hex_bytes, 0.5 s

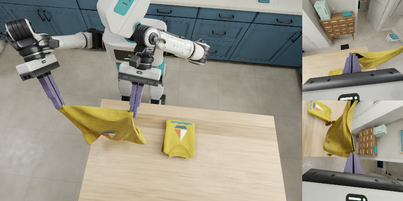R -327 631 260, 28 69 -66, -19 -64 -75, 3. L -62 630 227, -19 70 -69, -98 -7 19, 2. Base. Camera 1155, 0 92 40, 100 0 0

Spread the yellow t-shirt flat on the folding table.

7F87FD7F7800800800FFF802808805800800800FFF80280083B
